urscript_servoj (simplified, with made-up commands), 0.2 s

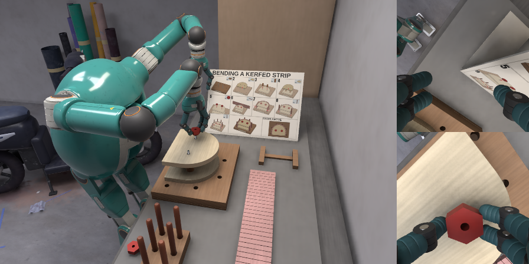R joints 110 34 -65 103 -82 98 -150, 397 28 181, -1 0 -100, 46 89 0, 29, tips 0 -23 145, 12 24 146, -12 23 146. L joints 149 105 -110 139 -64 90 105, 300 291 225, 0 1 -100, 69 72 0, 62, tips 0 40 146, 12 -39 147, -12 -39 147. Torso joints 440. Base. Camera 815 -774 739, -38 76 -53, 91 42 -6
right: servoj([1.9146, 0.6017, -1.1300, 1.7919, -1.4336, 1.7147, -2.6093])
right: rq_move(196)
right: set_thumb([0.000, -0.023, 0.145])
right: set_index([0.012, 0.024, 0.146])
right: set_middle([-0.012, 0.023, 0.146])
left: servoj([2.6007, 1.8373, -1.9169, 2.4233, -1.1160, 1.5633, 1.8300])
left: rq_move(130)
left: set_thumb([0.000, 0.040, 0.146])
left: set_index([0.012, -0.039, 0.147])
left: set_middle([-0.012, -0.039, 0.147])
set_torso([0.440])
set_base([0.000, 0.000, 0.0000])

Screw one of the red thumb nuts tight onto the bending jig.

right: servoj([1.9100, 0.5995, -1.1334, 1.7957, -1.4390, 1.7107, -2.6049])
right: rq_move(226)
right: set_thumb([0.000, -0.002, 0.137])
right: set_index([0.012, 0.006, 0.140])
right: set_middle([-0.012, 0.007, 0.141])
